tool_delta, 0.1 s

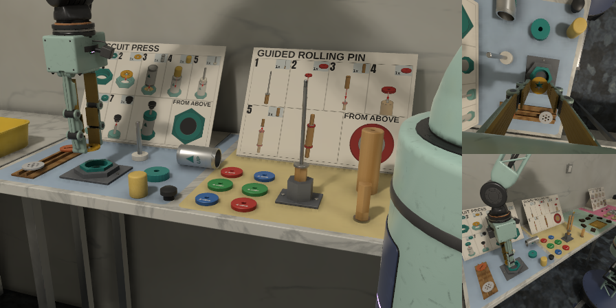R -337 335 1062, 2 100 0, -32 1 -95, 49. Base. Camera 419, 0 33 94, 100 0 0

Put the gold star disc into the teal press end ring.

R518504506499499500494 B500500500
